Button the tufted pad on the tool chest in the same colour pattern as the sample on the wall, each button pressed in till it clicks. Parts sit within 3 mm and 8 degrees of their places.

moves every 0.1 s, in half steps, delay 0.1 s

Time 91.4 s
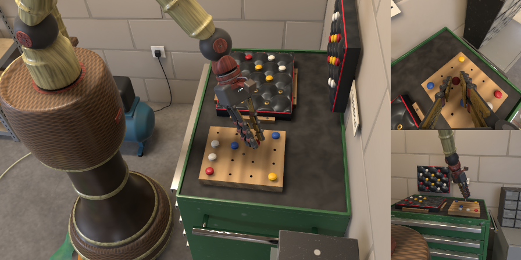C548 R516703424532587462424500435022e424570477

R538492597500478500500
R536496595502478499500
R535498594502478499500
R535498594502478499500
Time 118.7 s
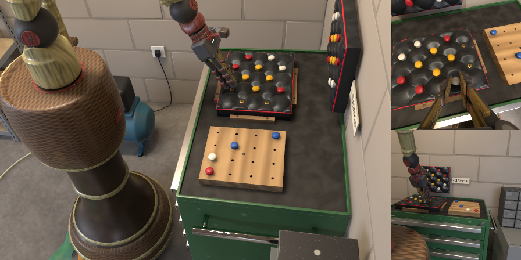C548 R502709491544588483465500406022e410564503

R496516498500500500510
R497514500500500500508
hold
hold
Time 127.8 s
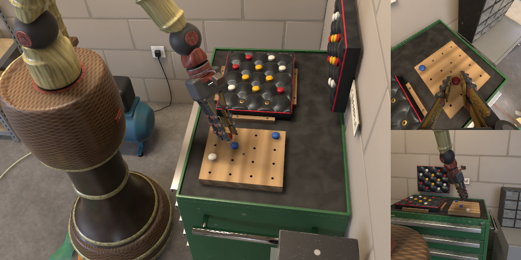C548 R498702431533587462425499434022e412562481

R562498589502474499500
R562498589502474499500
R561498587502476499500
R561500587502476499500
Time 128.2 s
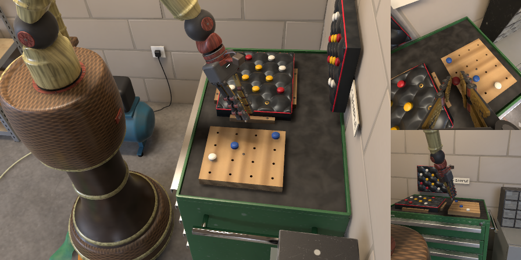C548 R512702449539587469438500421022e417563488

R560502586502474499500
R556506581502474499500
R548510569502476499500
R536510551502482499500
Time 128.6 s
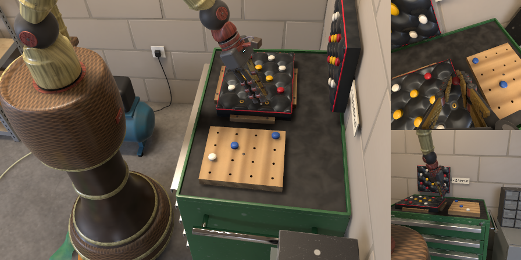C548 R525703466544587476453500412022e424566493

R520506530502488499500
R505500512
hold
hold
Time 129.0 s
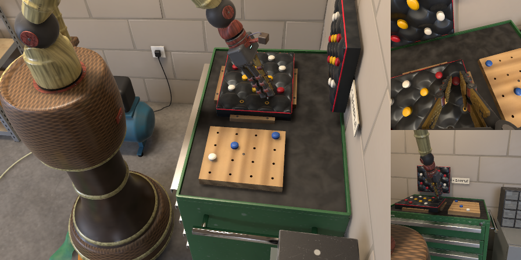C548 R529704472546587480460500409022e427568495

hold
hold
hold
R497498497
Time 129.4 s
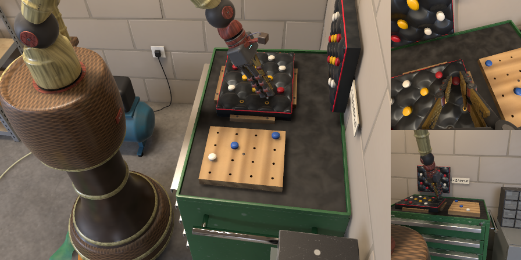C548 R529704472546587480460500409022e427568495

R496498495
hold
hold
hold
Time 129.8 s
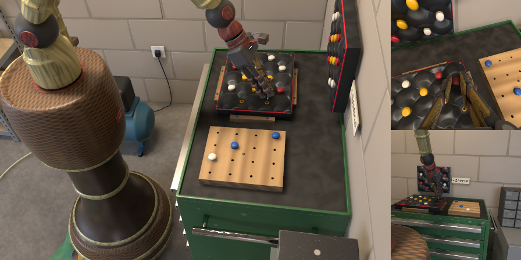C548 R529705472546587480459500409022e427568495

R493506498
R492512497500498500500
R493512495
R496508495
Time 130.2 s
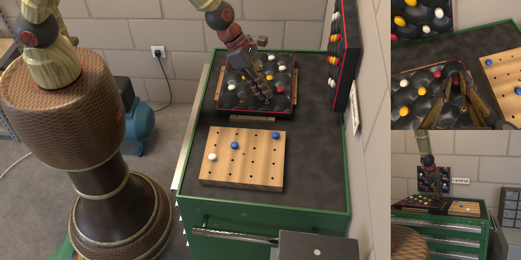C548 R529706472546587480460500408022e428568495

R496512498
R497512500
R497506500
hold
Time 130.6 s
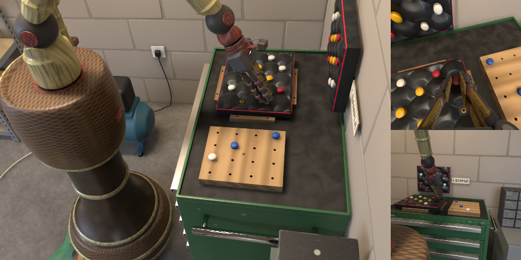C548 R529709471546587480460500408022e429570495

hold
hold
R496498498
R496504498
R496514498
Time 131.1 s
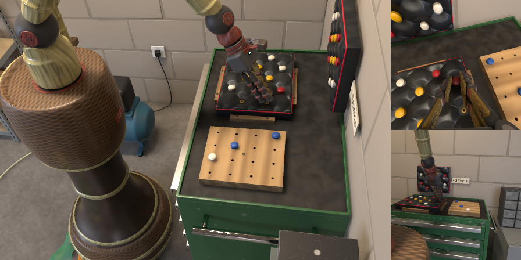C548 R529709471546587480460500408022e429570494

R497516500500500500510
R497508500500500500508
hold
R494498500
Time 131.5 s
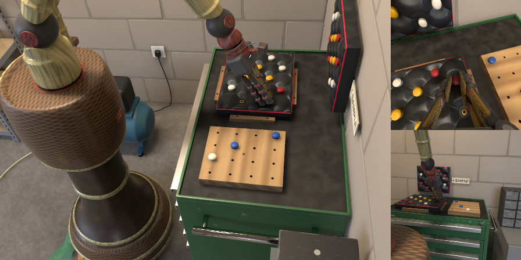C548 R529712471546587480460500408022e430572494

hold
hold
R499488498
R500472497
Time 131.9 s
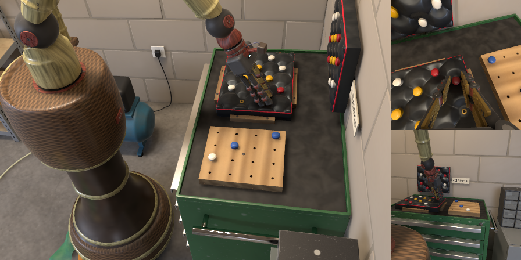C548 R529712471546587480460500408030e430572494

R507468499499500498484
R516480500
R516494500
R510498499
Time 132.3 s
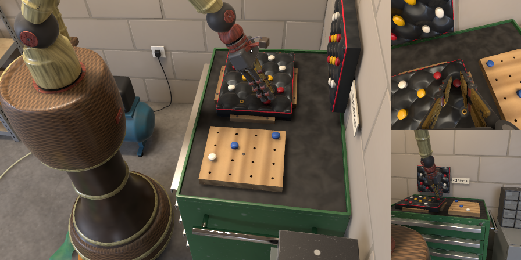C548 R531707471546586480460500408020e429570495

hold
hold
R494496500500500500486
R496496498
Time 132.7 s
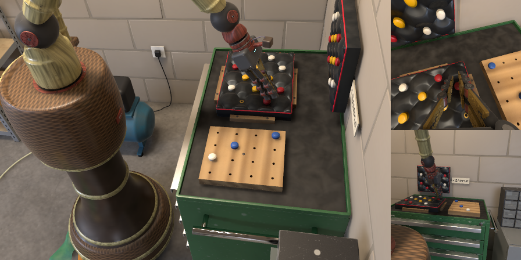C548 R532707471546586480460500408014e430570495

hold
hold
hold
hold
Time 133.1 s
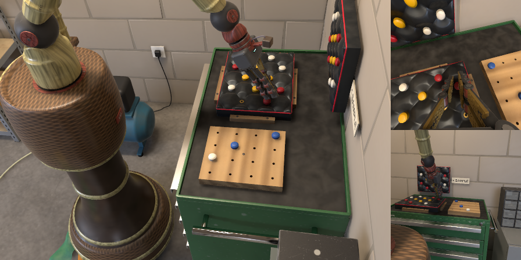C548 R532707471546587480460500408006e430570495

hold
hold
R496504498
R496512498
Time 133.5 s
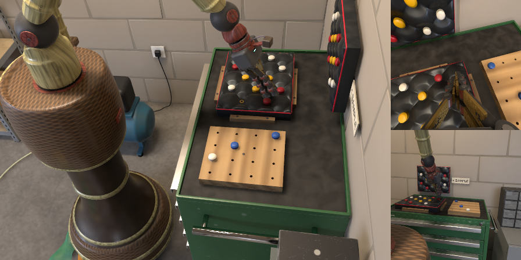C548 R532707471546587480460500408000e430570495

R499520498
R499522498
R497528500
R499538498
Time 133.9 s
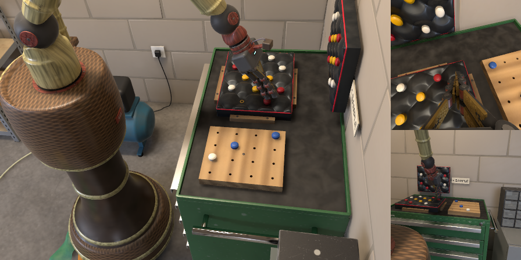C548 R532709471546586480460500408000e432572495

R499542498
hold
hold
R499510498
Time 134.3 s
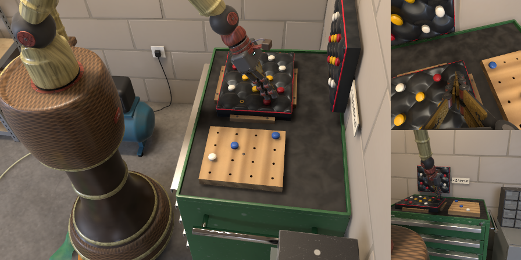C548 R532710471547586479460499408000e433573495

R493482495503502500536
R476468478503508500500
R454460455502514499500
R429466435502520499500
